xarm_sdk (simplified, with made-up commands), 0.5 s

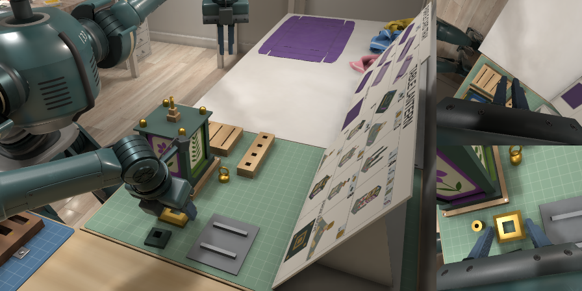R 440 -124 23, 0 44 -90, 100 -1 0, 64. L 381 282 201, 0 0 -100, 91 42 0, 11. Base. Camera 761 -589 563, -35 74 -57, 91 41 -3
right.set_servo_cartesian([439.8, -123.8, 23.1, -179.8, -25.9, 89.4])
right.set_gripper_position(497)
left.set_servo_cartesian([380.7, 282.5, 201.4, -179.9, -0.2, 115.0])
left.set_gripper_position(86)
base.move(0.0, 0.0, 0.0)

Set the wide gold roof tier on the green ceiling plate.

right.set_servo_cartesian([439.4, -123.6, 17.2, -179.8, -25.9, 89.5])
right.set_gripper_position(397)
left.set_servo_cartesian([380.5, 282.7, 201.7, -179.9, -0.1, 115.0])
